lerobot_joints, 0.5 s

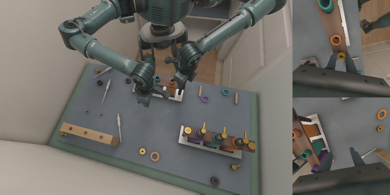R joints 108 37 -107 91 -76 84 -14, 499 -181 180, 0 0 -100, 91 -41 0, 54. L joints 112 10 -113 92 112 -72 113, 437 -4 152, 0 0 -100, -63 78 0, 25. Torso joints 426. Base. Camera 756 -176 783, -40 -2 -91, 16 98 -9
{"right_j1.pos": 108.0, "right_j2.pos": 37.3, "right_j3.pos": -107.2, "right_j4.pos": 91.5, "right_j5.pos": -75.7, "right_j6.pos": 83.7, "right_j7.pos": -14.4, "right_grip.pos": 49, "left_j1.pos": 111.8, "left_j2.pos": 10.1, "left_j3.pos": -113.2, "left_j4.pos": 92.0, "left_j5.pos": 112.0, "left_j6.pos": -71.8, "left_j7.pos": 112.7, "left_grip.pos": 23, "t1.pos": 426.3, "forward.pos": 0.0, "left.pos": 0.0, "turn_left.pos": 0.0}

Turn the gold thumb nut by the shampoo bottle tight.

{"right_j1.pos": 107.9, "right_j2.pos": 37.3, "right_j3.pos": -107.2, "right_j4.pos": 91.5, "right_j5.pos": -75.7, "right_j6.pos": 83.6, "right_j7.pos": -14.4, "right_grip.pos": 49, "left_j1.pos": 106.5, "left_j2.pos": 11.9, "left_j3.pos": -106.7, "left_j4.pos": 91.8, "left_j5.pos": 106.3, "left_j6.pos": -77.1, "left_j7.pos": 46.8, "left_grip.pos": 18, "t1.pos": 426.9, "forward.pos": 0.0, "left.pos": 0.1, "turn_left.pos": 0.0}
